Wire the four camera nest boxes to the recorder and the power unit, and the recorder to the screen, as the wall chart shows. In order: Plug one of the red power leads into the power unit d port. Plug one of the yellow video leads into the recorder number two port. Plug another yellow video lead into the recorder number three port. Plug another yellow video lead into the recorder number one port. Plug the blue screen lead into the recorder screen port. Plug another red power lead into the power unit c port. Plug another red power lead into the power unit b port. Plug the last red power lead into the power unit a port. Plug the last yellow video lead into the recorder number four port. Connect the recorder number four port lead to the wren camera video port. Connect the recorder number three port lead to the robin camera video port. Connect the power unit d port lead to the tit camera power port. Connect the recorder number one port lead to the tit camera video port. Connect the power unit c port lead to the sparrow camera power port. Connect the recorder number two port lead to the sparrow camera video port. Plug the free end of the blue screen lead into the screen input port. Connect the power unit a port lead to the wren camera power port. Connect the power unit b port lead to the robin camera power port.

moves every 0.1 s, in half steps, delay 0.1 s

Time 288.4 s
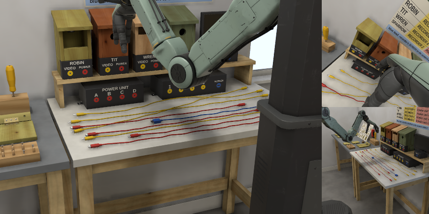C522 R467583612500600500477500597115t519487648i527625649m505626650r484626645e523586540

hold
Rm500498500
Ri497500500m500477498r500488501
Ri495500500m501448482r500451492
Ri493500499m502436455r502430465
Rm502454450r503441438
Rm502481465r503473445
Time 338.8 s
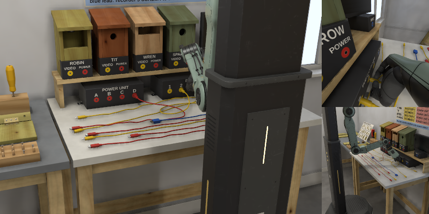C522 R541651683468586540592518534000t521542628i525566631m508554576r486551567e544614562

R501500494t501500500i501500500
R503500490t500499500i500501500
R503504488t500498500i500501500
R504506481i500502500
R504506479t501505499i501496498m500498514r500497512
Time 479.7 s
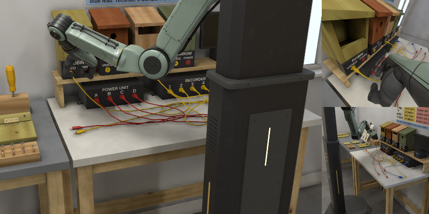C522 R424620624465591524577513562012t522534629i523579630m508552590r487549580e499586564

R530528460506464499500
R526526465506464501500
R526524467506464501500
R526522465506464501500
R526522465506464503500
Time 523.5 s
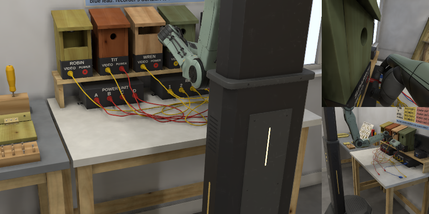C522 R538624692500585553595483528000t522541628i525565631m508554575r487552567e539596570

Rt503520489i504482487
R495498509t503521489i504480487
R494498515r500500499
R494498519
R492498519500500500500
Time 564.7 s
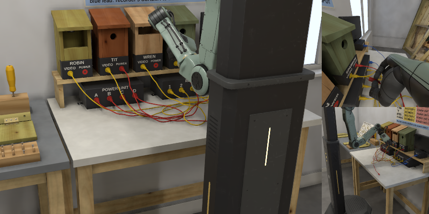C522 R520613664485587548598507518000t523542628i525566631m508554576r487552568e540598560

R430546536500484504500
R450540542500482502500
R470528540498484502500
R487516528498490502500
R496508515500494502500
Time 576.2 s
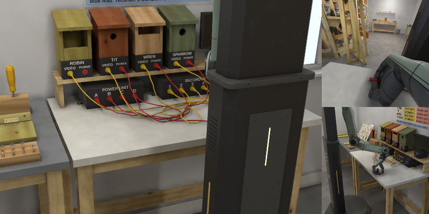C522 R611660620550586513525500403002t523539628i525569631m508552589r487548579e550588562

Rt499499500i500499500
Rt500504499i501496498m500500499r500500499
R500500500t500508497i501493496m500500496r500500497
R498490498500498500500t501510496i502490495r500500496
R494474497500494500500t500508497i501492496m500500496
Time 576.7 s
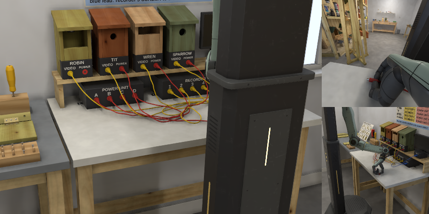C522 R611659619550586513525500403000t523541628i525566630m508552587r487548577e550588561

R489460495500488500500t500505498i501495498m500500496r500500497
R483452494500482500500t500504498i501496498m500500496r500500497
R479452492500478498500t501505498i501495498m500500496r500500497
R481462494500480498500t501506498i501494497m500500496r500501497
R485476496500486500500t501507497i501493496m500500496r500501497
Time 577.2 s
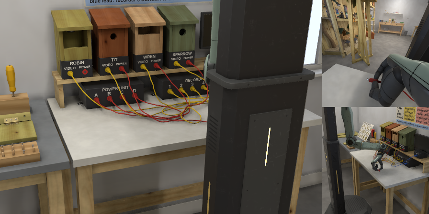C522 R607648618547586520539500408000t522541629i525566631m508552580r487548572e547589549

R492488499500492500500t501508496i502492495r500501497
R496494498500496500500t500505497i501495497m500501498r500501497
Rt500504498i500496498r500501498
Ri500496498m500502499r500502499
Rm500501499
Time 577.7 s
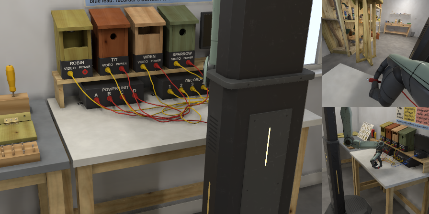C522 R605645618546586523544500410000t522541628i525565631m508553577r487550568e547589547

hold
hold
R487484506498492500500
R471466513498484500500
R450454524500476500500
R431448532498470500500t501506498i501495497
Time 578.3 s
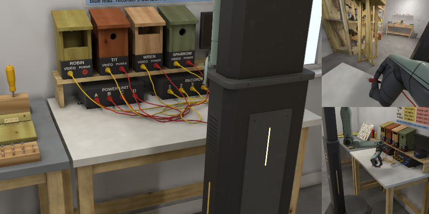C522 R602642620544586525550500413000t522541628i525565631m508554576r487552568e546589545

R422450539498466500500t501507497i501494496
R420456541500466500500t501508497i501493496
R420458543500466502500t501509496i502492495
R420458543500464502500t501510496i502491495
R418462543502466500500i502490495r500500499
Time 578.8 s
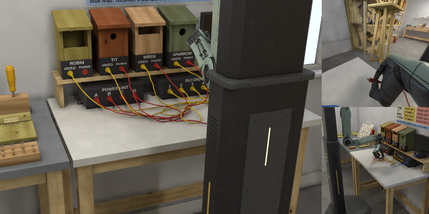C522 R580628631535586536574499432000t522541628i525565630m508554576r487552568e548589543

R416464542502466500500t501510495
R412466542500466502500
R412468540500466502500
R410470536502466502500
R407474533502468502500
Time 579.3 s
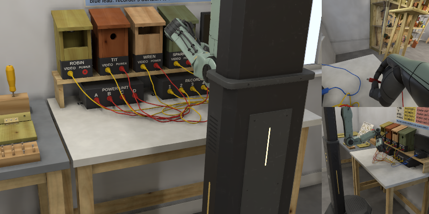C522 R554617643520586547593499462000t522541629i525565631m508554576r487551567e547589549

R407478531500468502500
R405480529500468502500
R402484525502470502500
R402486521502470502500
R401490517500470502500
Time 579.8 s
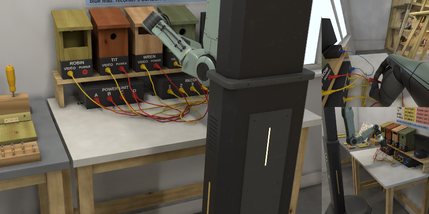C522 R527612651506586552600499490000t522541629i525565631m508554576r487551567e542589556

R399492515500472502500
R399496513500474502500
R399498511500474502500
R398502507500474502500
R398504504500476502500
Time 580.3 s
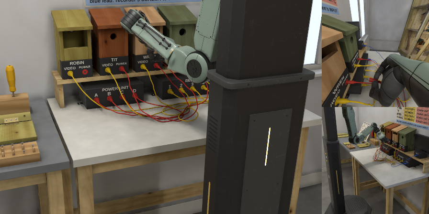C522 R499610655493585551599499515000t522541629i525565631m508554576r487551567e533587561

R397504498500478500500
R397504496500480500500
R398506489500482500500
R399508481500486500500
R400512473500490498500
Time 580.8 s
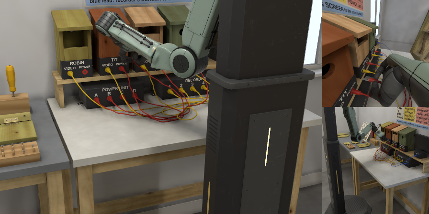C522 R470612653485585550594498533000t522541629i525565631m508554576r487551567e520584566

R405514464500494496500
R410518452499502494500
R416522447499508492500
R428522466499510494500
R438522487498508496500
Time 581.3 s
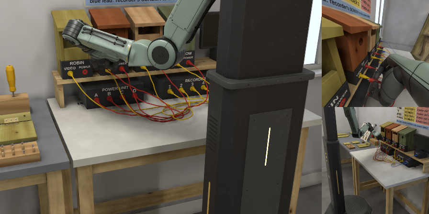C522 R445617642490586551594492532000t522541629i525565631m508554576r487551567e500575568

R445524496496508496500
R453522509494506499500
R461520525494504501500
R471516525494504503500
R484508518
